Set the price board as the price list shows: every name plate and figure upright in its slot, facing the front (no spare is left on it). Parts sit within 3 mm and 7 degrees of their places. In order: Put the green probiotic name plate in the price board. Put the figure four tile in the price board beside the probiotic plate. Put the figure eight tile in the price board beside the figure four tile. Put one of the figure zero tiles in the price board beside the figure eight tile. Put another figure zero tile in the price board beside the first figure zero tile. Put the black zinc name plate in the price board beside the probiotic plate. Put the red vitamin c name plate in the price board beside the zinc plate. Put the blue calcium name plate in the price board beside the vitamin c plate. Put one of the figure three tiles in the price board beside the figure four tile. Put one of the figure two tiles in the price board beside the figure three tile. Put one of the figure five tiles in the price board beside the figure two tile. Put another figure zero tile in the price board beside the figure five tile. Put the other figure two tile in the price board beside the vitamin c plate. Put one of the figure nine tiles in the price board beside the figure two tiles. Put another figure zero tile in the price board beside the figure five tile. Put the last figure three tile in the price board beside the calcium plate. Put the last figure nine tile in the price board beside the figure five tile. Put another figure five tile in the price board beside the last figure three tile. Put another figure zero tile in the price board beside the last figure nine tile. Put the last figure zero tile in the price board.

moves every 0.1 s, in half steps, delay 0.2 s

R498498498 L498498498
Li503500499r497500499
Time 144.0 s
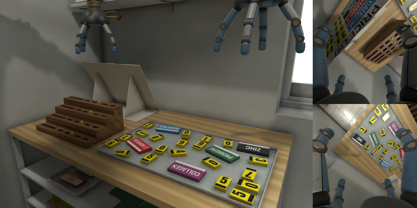C516 R568504412500600500418500557196t500390679i609500679m500609679r391500679e571416308 L428507520500600500582500443196t500610679i610500679m500390679r390500679e338443467

Li513500495r487500495
Li523500489r477500489
Li529500483r471500483
Li523500484r477500484
Li513500490r487500490
Li506500495r494500495
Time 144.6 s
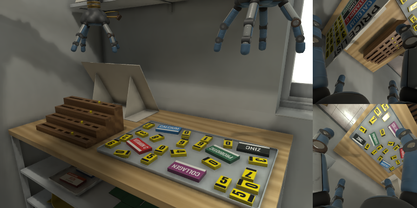C516 R568504412500600500418500557196t500390679i609500679m500609679r391500679e571416308 L428507520500600500582500443196t500610679i640500663m500390679r360500663e338443467

Li504500496r496500496
Li502500498m500501500r498500498
R497508493t500506500i494500500m500494500r506500500 L503502484500502502500t500494500m500506500
R496524489500502500500t500512500i489500500m500489500r511500500 L514508464501504506500t500488500m500512500
R494546478500504500500t500511500i489500500m500489500r511500500 L526514436500510508500t500488500i503500497m500512500r497500497
R495568468500508500500t500508500i489500500m500489500r511500500 L537520412499518512500t500491500m500511500
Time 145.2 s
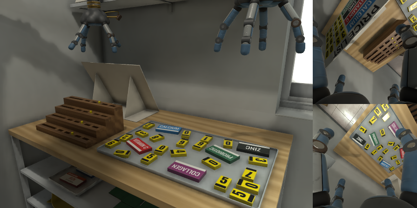C516 R568505411500600500418500558192t500394679i606500679m500606679r394500679e570417307 L429508518499600500581501442192t500606679i643500660m500394679r357500660e339443467

R494586462502512500500t500506500i489500500m500489500r511500500e488548481 L544524397499524512500t500494500m500511500e541516499
R492596459502516498500t500505500i489500500m500489500r511500500e484552478 L545524395498530510500t500496500m500511500e540510502
R491598457500520498500t500506500i489500500m500489500r511500500e480558479 L542524399494538509500t500495500m500511500e539484517
R491598457500524500500t500507500i489500500m500489500r511500500e477560481 L537524404492542509500t500493500m500511500e543478517
R490598459500528500500t500508500i489500500m500489500r511500500e474560480 L536526407492546507500t500492500m500511500e545494510
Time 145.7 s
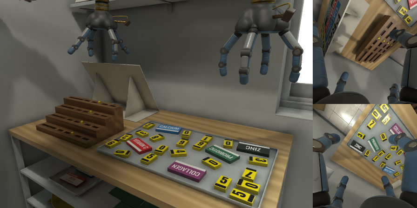C516 R567527402500600500425500566160t500408679i587500679m500588679r412500679e566431300 L440514493489599501566508425160t500592679i642500661m500413679r358500661e347445468

R490598461500532498500t500508500i489500500m500489500r511500500e471562484 L535526411491550504500t500492500m500512500e546504504
R491592465500532498500t500508500i489500500m500489500r511500500e470560486 L532528417489554502500t500492500m500512500e545504501
R492582470500532498500t500509500i489500500m500489500r511500500e471554490 L531530423489558502500t500492500m500512500e545502501
R492562478500526498500t500509500i488500500m500488500r512500500e476542497 L523526439492550500500t500492500m500512500e539502500
R495540485500518498500t500509500i488500500m500488500r512500500e484528501 L514520462494534501500t500492500m500512500
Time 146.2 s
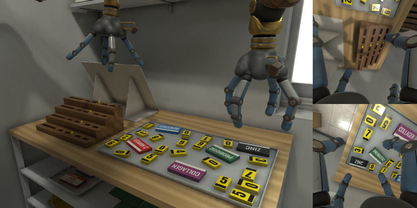C516 R565554392500600500447500585131t500420679i571500679m500571679r429500679e559446294 L450522469484599501523504403130t500580679i642500661m500430679r358500661e358444469

R497520493500510498500t500510500i488500500m500488500r512500500 L504512482494520499500t500492500m500512500
R497506497500504500500t500511500i487500500m500487500r513500500 L499504494t500489500m500512500
Rt500512500i487500500m500487500r513500500 Lt500488500m500513500
Rt500512500i487500500m500487500r513500500 Lt500488500m500513500
Rt500513500i488500500m500488500r512500500 Lt500487500m500513500
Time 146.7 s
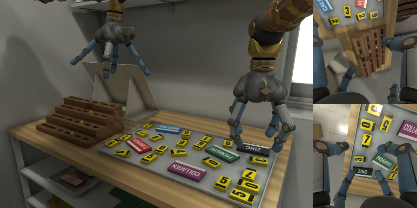C516 R565563389500600500458500591101t500434679i555500679m500555679r445500679e556450293 L453526462484599500500500400102t500568679i642500661m500447679r358500661e361444469

R498498500t500513499i494500499m500494499r506500499 Lt500487500m500513500
Rt500513499i496500499m500496499r505500499 L496498499t500487500m500513500
R496496499t500502499i496500499m500496499r504500499 L494498499t500487499m500513499
Rt500502499i492500498m500492498r508500498 Lt500487499m500514499
Rt500504500i499500500m500499500r500500501 Lt500487500m500506500
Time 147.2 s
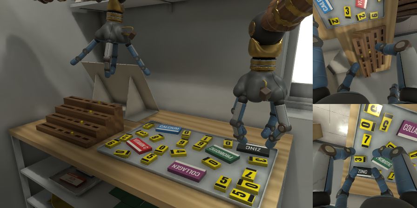C516 R565563389500600500458500591064t500456679i540500679m500540679r460500679e556450293 L453526462484599500500500400058t500545679i642500661m500468680r358500661e361444469

Rt500503501r498500501 Lt500489500m500505500
Rt500503501 Lt500488500m500504500
Rt500500499i499500500m500499500r501500499 Lt500496500m500502499
Rt500504498i494500498m500494498r506500497 Lt500497498i502500498m500508497r498500498
Rt500500501i501500500m500501500r499500500 Lt500497500i504500497m500501500r496500497 B496497506
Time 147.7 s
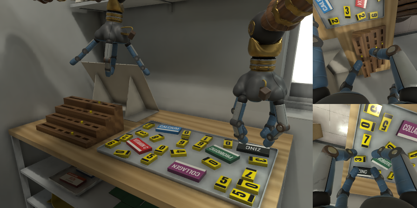C516 R564562389500600500458500591060t500459679i538500678m500538678r462500679e556450293 L453526462484599500500500400030t500527679i642500661m500478679r358500661e360444469

Rt500502500i498500499m500498499r503500499 B488489521
Rt500505499i495500498m500495498r506500498 Lt500497501 B478478539
Rt500501500i503500501m500503501r497500501 Lt500499500m500501500 B470470552
Rr495500502 L499492487502500500500t500497498i497500503m500506497r503500503 B466466558
Lt500498500i500500499m500499500r500500499 B466466559
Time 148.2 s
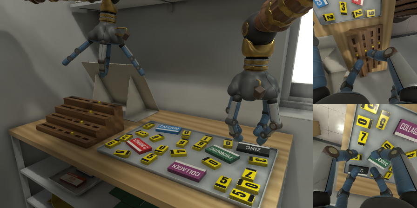C516 R561563394500600500452500588053t500462678i534500677m500534677r466500677e559450296 L445526459484599498506499400022t500522679i645500658m500481679r355500658e352444459

Lm500498501r499500499 B470470553
Lr498500498 B477477541
Li503500497 B487487524
L496504507i503500497
Li503500497
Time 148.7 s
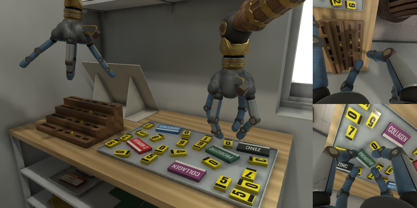C516 R548562400500600500435500576058t500461679i538500678m500538678r462500679e566450307 L421525439484599496527500404020t500520679i641500662m500481679r354500657e330444422

hold
Li506500495
hold
Li507500493
Li503500497
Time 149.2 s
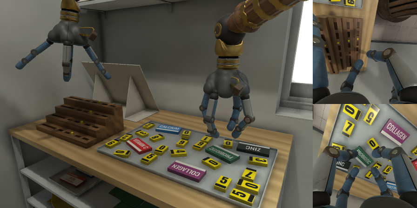C516 R547562402500600500435500576058t500461679i538500678m500538678r461500679e566450307 L419526441484599495528500404020t500520679i641500662m500481679r354500657e329444422

Li502500498
hold
Li504500496
hold
hold
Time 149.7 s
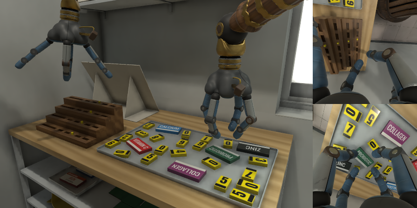C516 R547562401500600500435500576058t500461679i538500678m500538678r461500679e566450306 L420526440484599495527500404020t500520679i643500660m500481679r354500657e329444422

R499496496e501506504 L497496497i504500496e503506503
R498496498e505512503 Le503510505
Re505514503 Le503514507
Re507514504 Le503516507
Re507518504 Le502518509
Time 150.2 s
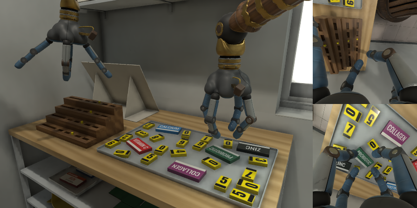C516 R547562401500600500435500576058t500461679i538500678m500538678r461500679e567452306 L420525440484599496527500404020t500520679i643500660m500481679r354500657e329446422

Re508520502 Le502520509
R498496498e510520502 Le502520509
Re510522502 L498498498e504522509
Re509524504 Le504524509
Re509524504 Le504524509
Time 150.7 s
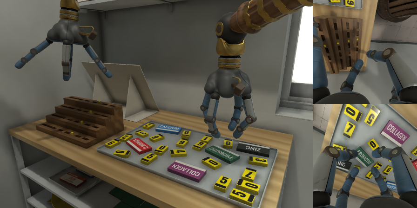C516 R547562401500600500435500576058t500461679i538500678m500538678r461500679e570457304 L420525440484599496528500404020t500520679i643500660m500481679r354500657e328452424

Re509524504 Le504522509
Re507524504 Le504522509
Re507522504 Le504522509
Re507522506 Le504522509
Re507522506 Le504522509
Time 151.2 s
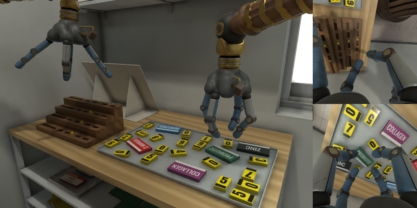C516 R547562401500600500435500576058t500461679i538500678m500538678r461500679e573463303 L420525440484599496527500404020t500520679i643500660m500481679r354500657e328458426

Re507518506 Le505520507
R498500500e505516507 Le505516507
Re503514507 Le505512505
Re501512506 Le505510503
L498502500
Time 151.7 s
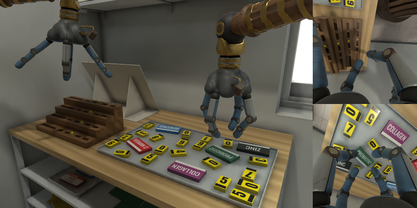C516 R547562401500600500435500576058t500461679i538500678m500538678r461500679e575468303 L420525440484599496527500404020t500520679i643500660m500481679r354500657e328463428

Re501504506 Le503504503
hold
hold
L497498497
hold
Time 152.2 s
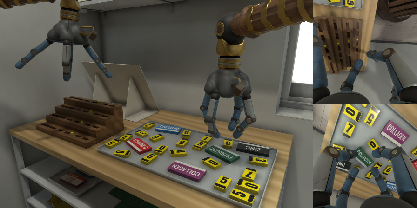C516 R547562401500600500435500576058t500461679i538500678m500538678r461500679e575469303 L420525440484599496527500404020t500520679i643500660m500481679r354500657e328464428

hold
R500498502500494500500t500494500i506500500m500506500r494500500 L516488499493496492500e507484508
R500498508500488500500t500488500i512500500m500512500r488500500 L541478501487492483500e510472512
R503504517500478500500t500485500i515500500m500515500r485500500 L567484504477486473500e514472513
R502514521500468500500 L587500504469480465500e520510502
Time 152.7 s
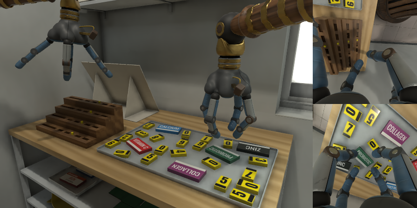C516 R547562401500600500432500574064t500458679i541500679m500541678r459500679e575468304 L423524440488599492529496405020t500520679i643500660m500480679r354500657e329461430

R503526523500458500500 L597514504467474464500
R503534525500452498500 L600526501468472467500
R503536523502448498500 L600536499471472471500
R502536519502450500500 L601542497472474478500
R501532515500458500500 L602548493473474482500
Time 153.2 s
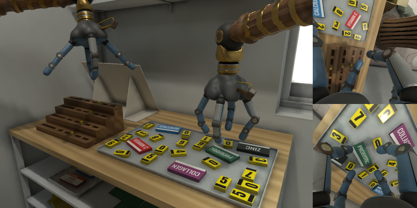C516 R549569408500600499410500544090t500445679i554500679m500554679r446500679e574467312 L449527440520592466543461418020t500520679i643500660m500480679r354500657e338471428

R502528511500468498500 L596552490476474487500
R501522506502482498500e493504521 L574544489485482493500
R497516503502494500500 L549530490495490495500
R498506502 L522514492
R496500499 L503504495
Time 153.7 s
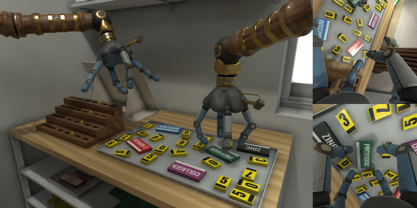C516 R550578412500600500401500515090t500445679i554500679m500554679r445500679e572468317 L474539438537581454552441438020t500520679i643500660m500480679r354500657e354481425

R496498499500500498500
hold
hold
R498508500
R496518499
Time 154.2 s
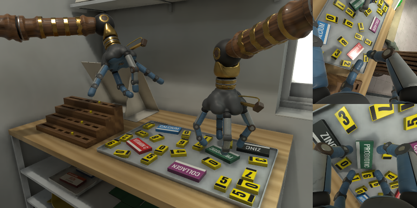C516 R549578412500600500401500515090t500445679i554500679m500554679r445500679e572469317 L476540438538580455552440439020t500520679i643500660m500480679r354500657e354482425

R494526499
R498526500
R498520500
R497514497t500502500i498500500m500498500r503500500
R498508498t500508500i492500500m500492500r509500500
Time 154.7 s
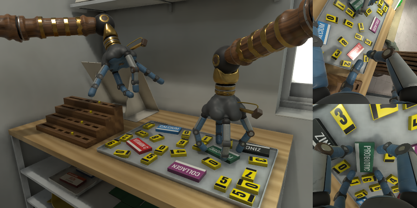C516 R549584412500600500401500515090t500445679i554500679m500554679r445500679e570473318 L476540438539580455552441439020t500520679i643500660m500480679r354500657e354482425

Rt500505500i497500500m500497500r503500500
R498502498t500503499i495500499m500495499r506500499
R498502498500500500500t500505498i491500497m500491497r510500497
Ri491500498m500491498
Rr508500498
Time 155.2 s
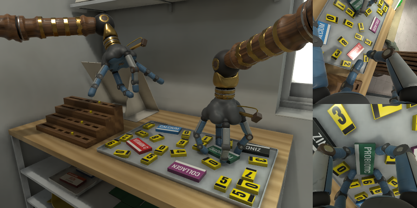C516 R549586412500600500401500515079t500451678i549500678m500549678r451500678e569473318 L476540438539580455552441439020t500520679i643500660m500480679r354500657e354482425

Ri494499499m499494499
R497498497
R497492497r506501499
R496484499m498495499r506502499
R491462502500502500500
R481446502502510500500e508480502
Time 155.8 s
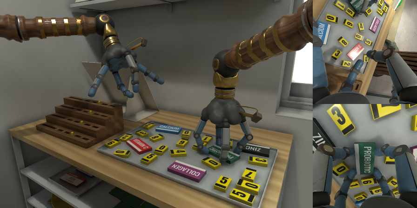C516 R549585412500600500401500515076t500452678i547501678m501547678r453499678e570473318 L476540438538580455552440439020t500520679i643500660m500480679r354500657e354482425

R464440507507532506500e506490491
R447444511510552512500i494497498m498494498e500512480
R438452511511562517500e495526474
R436458513512564521500
R432460514513562525500
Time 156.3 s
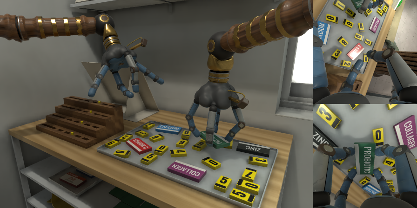C516 R538571415494600508413491548076t500452678i547500678m501547678r453499678e571473312 L476540438539580455552440439020t500520679i643500660m500480679r354500657e354482425

R428464513513558527500
R427468515512556531500
R425470515513554535500
R421470516514550540500e457572454
R419470517516546542500e449576452
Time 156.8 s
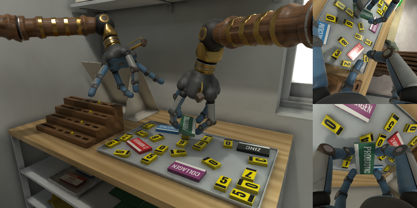C516 R519561420477593527457465583076t500452678i547500678m501547678r453499678e565489300 L476540438539580455552440439020t500520679i643500660m500480679r354500657e354481425

R419474517517542545500e437582452
R416476519518538549500e423586449
R414476520520532551500i495497499m497495499r507503498
R414476520520524549500
R428480519515514534500
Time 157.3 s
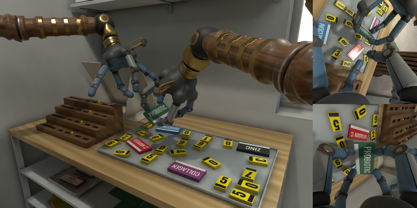C516 R498554425457575551507447584076t500452678i547500678m501547678r453499678e551506289 L476540438539580455552440439020t500520679i643500660m500480679r354500657e354481425

R448486515509506516500
R470494508503502505500
hold
hold
hold
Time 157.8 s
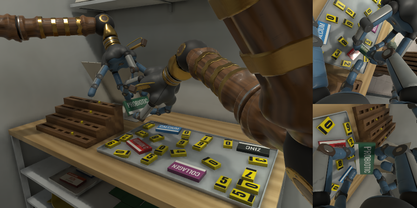C516 R484550430448560561527443578076t500452678i547500678m501547678r453499678e536519284 L476540438539580455552440439020t500520679i643500660m500480679r354500657e354481425

hold
Ri494496498m497494498
hold
R498498498
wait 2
Le509506498
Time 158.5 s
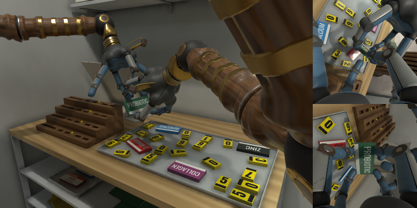C516 R484550430448560561526443578076t500452678i547500678m501547678r453499678e536519284 L476540438539580455552440439020t500520679i643500660m500480679r354500657e354481425

Le512516492
Le513522488
L498498498
hold
hold
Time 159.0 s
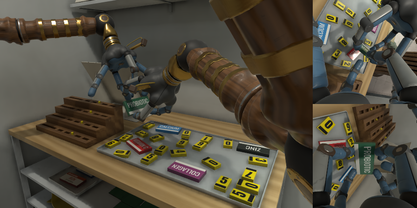C516 R484550430448560561526443578076t500452678i547500678m501547678r453499678e536519284 L476540438539580455552440439020t500520679i643500660m500480679r354500657e355484423

Ri495496499m496495499 L500508490500498500500
L504518480500498502500
L507522479
L508520483
L506516489
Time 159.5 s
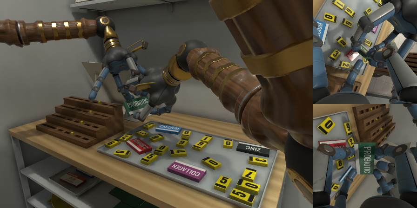C516 R484550430448560561526443578076t500452678i547500678m500547678r453499678e536519284 L477543435538581455553441439020t500520679i643500660m500480679r354500657e356487422

L504510493t500497500i503500497m500503500
L501504496t500495500m500505500
Ri496497499m497496499r505502499 L499502496t500495500m500506500
Rt500501500i499499500m499499500r502501500 L498498498t500495500m500506500
R498496498t500499500i501500500m500501500r499500500 Lt500495500m500506500
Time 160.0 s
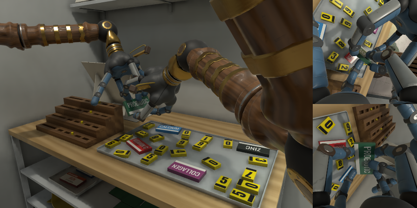C516 R484550430448560561526443578076t500452678i547500678m500547678r453499678e536519284 L479546433538581455553441439012t500515679i642500661m500484679r354500657e357488421

Rt500499500m500501500r499500500 Lt500499499m500503498
Rt500498500i502499500m500502500r498501500 Lt500496497i502500498m500508495r503500503
Rt500498500i502499500m500503500r498501500 Lt500494496i498500502m500511493r507500506
R498496498i502499500 Li494500505m500510494r507500506
R504488489t500497500i503500500m500503500r497500500 L494500501i492500506r508500506
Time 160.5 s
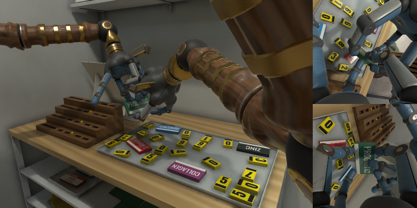C516 R484549430448560561526443578080t500449678i549500678m501549678r451499679e536519284 L479546433538581455553441439008t500514679i641500662m500486679r355500658e357488421

R512482480t500498500i504500500m499503500r496500500 L488502508t500493496i492500506r508500506
R513480478t500498500m499503500 L472498518502500498500i494500504m500509495r508500506
R512484480t500502501i498501501m499498501r503501501 L451492526506504493500i495500503r508500505
R519484477496500499500t500508500i491501500m500491500r510501500 L429492528517520479500t500494497r508500505e438518483
R527486471490502498500t500511500i489500500m500489500r512501500 L415496523528534465500i495500503r508500505
